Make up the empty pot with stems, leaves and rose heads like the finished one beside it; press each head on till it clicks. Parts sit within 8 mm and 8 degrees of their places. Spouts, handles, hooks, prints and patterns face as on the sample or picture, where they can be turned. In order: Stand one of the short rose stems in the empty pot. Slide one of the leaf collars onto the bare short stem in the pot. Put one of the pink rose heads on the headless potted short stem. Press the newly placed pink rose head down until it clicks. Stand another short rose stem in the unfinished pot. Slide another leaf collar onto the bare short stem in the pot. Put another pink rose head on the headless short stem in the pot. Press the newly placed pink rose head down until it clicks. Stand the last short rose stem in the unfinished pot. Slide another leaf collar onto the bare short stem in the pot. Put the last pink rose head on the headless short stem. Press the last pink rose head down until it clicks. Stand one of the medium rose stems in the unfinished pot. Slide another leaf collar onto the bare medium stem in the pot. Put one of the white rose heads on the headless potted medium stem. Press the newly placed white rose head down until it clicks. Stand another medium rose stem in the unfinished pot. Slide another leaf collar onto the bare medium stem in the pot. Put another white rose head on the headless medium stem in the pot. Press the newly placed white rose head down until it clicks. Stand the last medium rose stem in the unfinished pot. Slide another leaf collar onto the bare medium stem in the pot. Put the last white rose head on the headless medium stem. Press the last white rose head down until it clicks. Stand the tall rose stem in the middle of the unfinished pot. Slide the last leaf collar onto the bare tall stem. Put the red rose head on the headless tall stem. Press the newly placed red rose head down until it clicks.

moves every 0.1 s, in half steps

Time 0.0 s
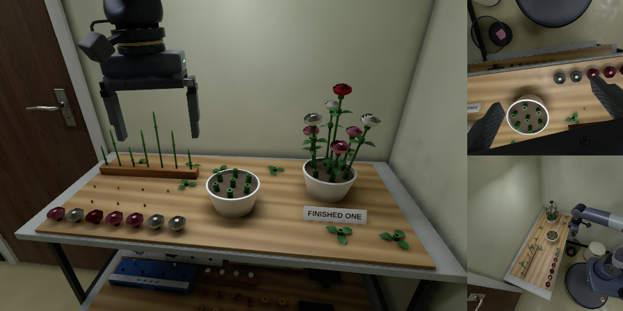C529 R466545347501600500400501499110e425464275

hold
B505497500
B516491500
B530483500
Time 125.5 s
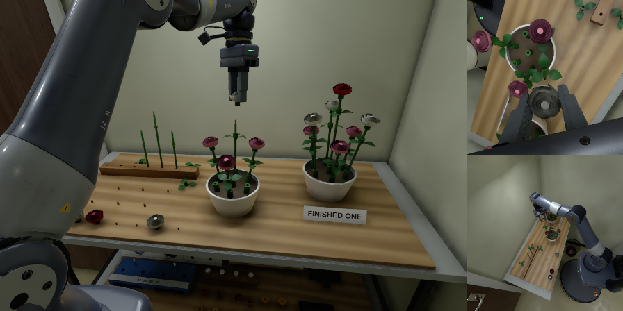C529 R499551413496598479449516584034e463491349

hold
hold
hold
R498498496
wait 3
R493514494
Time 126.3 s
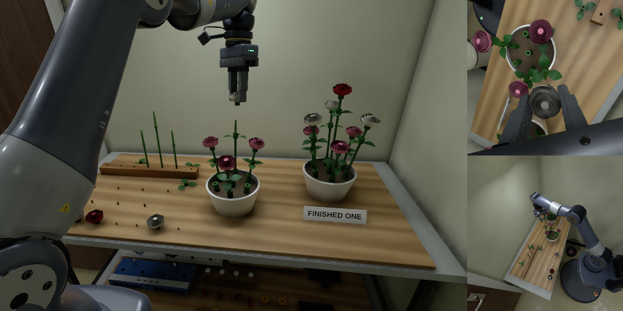C529 R499551412496598479449516585034e463491348

R487530490
R491536489
R496532491
R499522494
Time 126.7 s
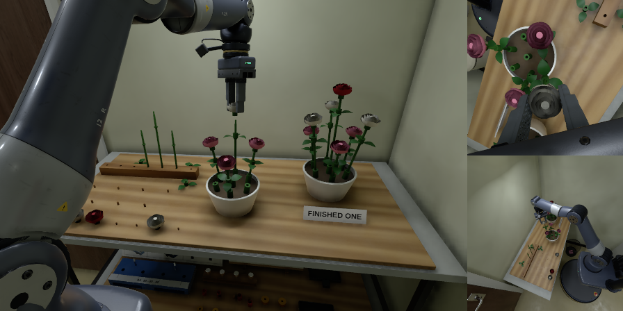C529 R497558411496598479449516584036e462489347

R500514496
hold
hold
R498500496500500500493
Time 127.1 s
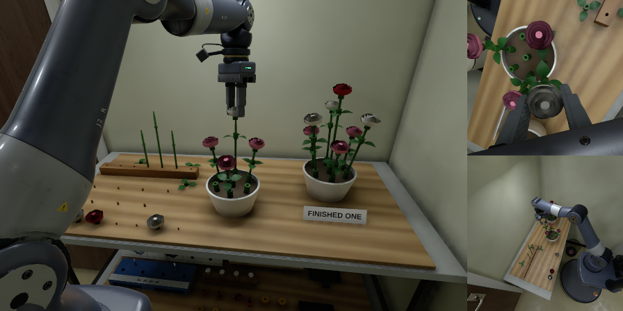C529 R497560410496598479449516584039e462489347

hold
R499500498
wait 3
R499494498
R500490500
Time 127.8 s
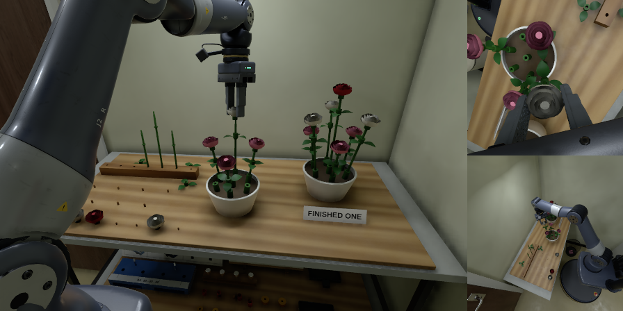C529 R497560410496598479449516584040e462489347

R502490499
R504496498
R503502497
R500504496
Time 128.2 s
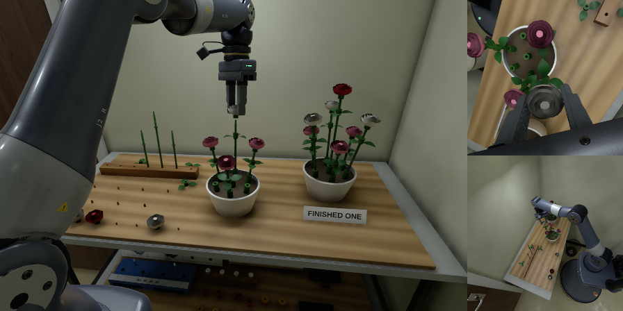C529 R498559410496598479449516584040e462489347

R498504496
R499504498
R499502498
hold
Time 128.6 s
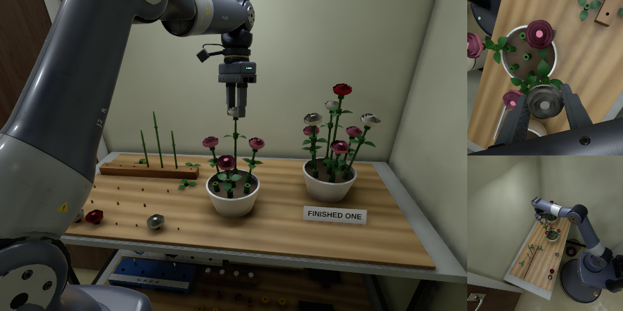C529 R498560410496598479449516584040e462489347

hold
R500502496500500500506
R500506496500500500510
R499504498500500500509
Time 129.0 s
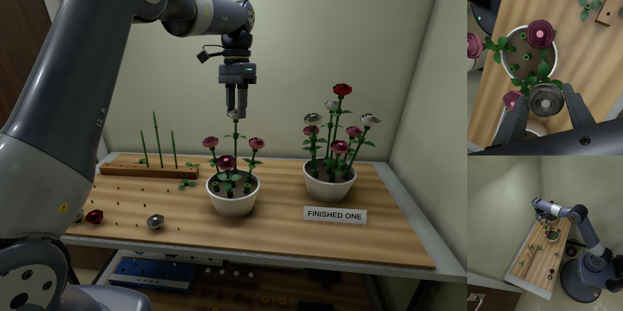C529 R498561410496598479449516584048e462489347

R499498498
R500488500
R501478502
R499472503
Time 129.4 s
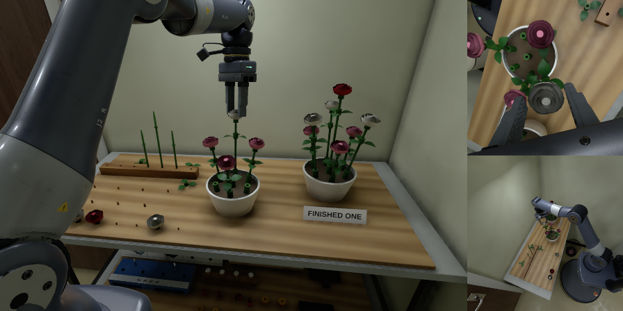C529 R498559410496598479449516584049e462489347

R500472504
R501478502
R500488500500500500463
hold
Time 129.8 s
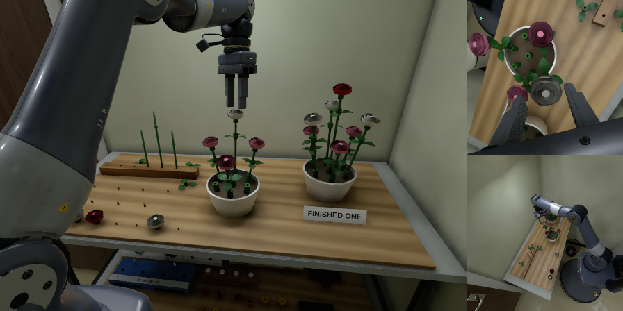C529 R498555411496598479449516584046e462490348

hold
R499502498
R500506496
R500508496
